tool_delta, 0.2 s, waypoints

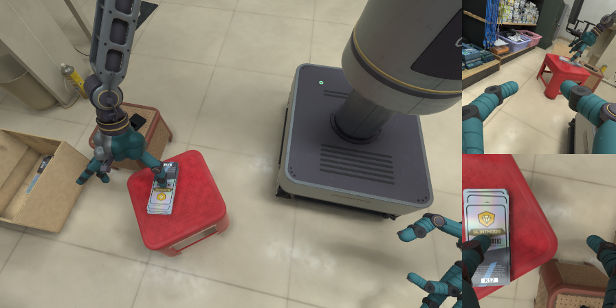R -364 784 296, -8 94 -34, -100 -6 6, 180, tips 0 -106 232, 37 164 206, 0 103 234, -37 164 206. L 477 678 34, -99 11 -8, -11 -31 94, 77, tips 0 54 232, 37 -160 210, 0 -51 235, -37 -160 210. Camera 1091, -1 89 45, 100 1 0

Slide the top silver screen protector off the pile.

R494500499499500500499t500500500m500500500r500500500 L500500500500500500490t500495500i500496496m500504500r500496496
